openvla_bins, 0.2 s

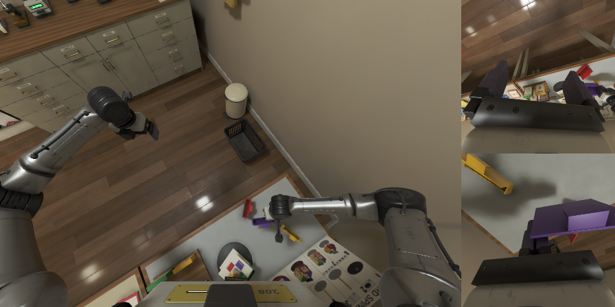R 195 294 769, 3 53 85, -99 12 -4, 2. L -326 -70 605, 0 35 94, 100 0 0, 94. Base. Camera 984, 0 -35 -94

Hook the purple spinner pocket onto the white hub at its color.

111 166 114 128 147 177 0 128 128 128 128 128 128 255 128 128 128
